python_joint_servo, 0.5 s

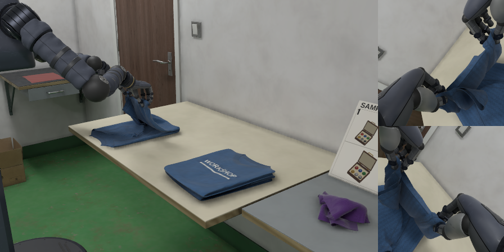R joints 37 33 -62 99 8 -52 47, 580 -88 974, 27 1 -96, 90 35 26, 3, tips 15 34 126, 23 53 126, 4 53 128, -13 48 122, -28 49 109. L joints 44 34 -72 98 8 -53 55, 586 91 976, 28 1 -96, -91 34 -26, 0, tips 15 -40 125, 22 -53 126, 4 -51 126, -13 -47 122, -27 -48 110. Torso joints 873. Base. Camera -247 -1760 1489, 51 80 -32, 84 -54 -2
right.servo_j([0.641, 0.567, -1.089, 1.730, 0.132, -0.915, 0.817])
right.gripper.move(0.003)
right.move_thumb(0.015, 0.034, 0.126)
right.move_index(0.023, 0.053, 0.126)
right.move_middle(0.004, 0.053, 0.128)
right.move_ring(-0.013, 0.048, 0.122)
right.move_little(-0.028, 0.049, 0.109)
left.servo_j([0.776, 0.602, -1.260, 1.718, 0.135, -0.920, 0.966])
left.gripper.move(0.000)
left.move_thumb(0.015, -0.040, 0.125)
left.move_index(0.022, -0.053, 0.126)
left.move_middle(0.004, -0.051, 0.126)
left.move_ring(-0.013, -0.047, 0.122)
left.move_little(-0.027, -0.048, 0.110)
torso.move(0.873)
base.move(0.000, 0.000, 0.000)

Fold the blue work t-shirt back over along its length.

right.servo_j([0.479, 0.578, -1.084, 1.771, -0.110, -0.863, 0.922])
right.gripper.move(0.000)
right.move_thumb(0.017, 0.059, 0.116)
right.move_index(0.020, 0.039, 0.121)
right.move_middle(0.005, 0.042, 0.122)
right.move_ring(-0.012, 0.047, 0.122)
left.servo_j([0.638, 0.621, -1.282, 1.763, -0.111, -0.902, 1.097])
left.move_thumb(0.017, -0.061, 0.117)
left.move_index(0.020, -0.040, 0.122)
left.move_middle(0.004, -0.045, 0.123)
